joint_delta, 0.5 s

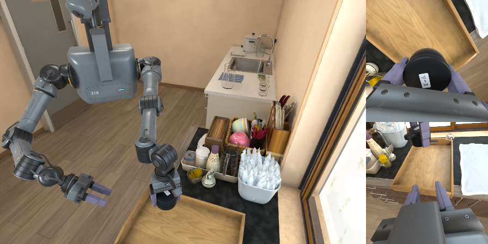R joints 43 34 -39 85 -54 1 40, 619 -76 189, 36 81 -47, 92 -38 6, 39. L joints 73 -13 -8 20 50 -95 145, 704 142 195, 0 0 -100, 0 -100 0, 82. Torso joints 517. Base. Camera 1220 24 877, -79 28 -54, 33 95 1

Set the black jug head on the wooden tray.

L370484528570542584462491 B500500500
